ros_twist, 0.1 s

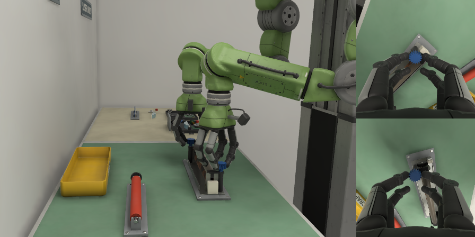R 296 -128 83, 0 0 -100, -95 30 0, 25, tips 19 -20 146, 18 20 146, -18 20 146, -18 -20 146. L 276 87 83, 0 0 -100, 83 56 0, 25, tips 19 20 146, 18 -21 147, -18 -19 145, -18 18 145. Base. Camera 543 993 377, -18 -96 -19, -98 18 2

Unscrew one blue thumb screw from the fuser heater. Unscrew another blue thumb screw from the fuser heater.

right_twist: {linear: {x: 0.031, y: -0.026, z: -0.002}, angular: {x: 0.01, y: 0.01, z: -2.27}}
right_gripper: {position: 0.025}
right_thumb: {thumb_x: 0.000, thumb_y: 0.000, thumb_z: 0.000}
right_index: {index_x: 0.000, index_y: 0.000, index_z: 0.000}
right_middle: {middle_x: 0.000, middle_y: 0.000, middle_z: 0.000}
right_ring: {ring_x: 0.000, ring_y: 0.000, ring_z: 0.000}
left_twist: {linear: {x: -0.039, y: -0.012, z: -0.002}, angular: {x: 0.04, y: 0.01, z: -2.18}}
left_gripper: {position: 0.024}
left_thumb: {thumb_x: 0.000, thumb_y: 0.000, thumb_z: 0.000}
left_index: {index_x: 0.000, index_y: 0.000, index_z: 0.000}
left_middle: {middle_x: 0.000, middle_y: 0.000, middle_z: 0.000}
left_ring: {ring_x: 0.000, ring_y: 0.000, ring_z: 0.000}
cmd_vel: {linear: {x: 0.000, y: 0.000}, angular: {z: 0.00}}
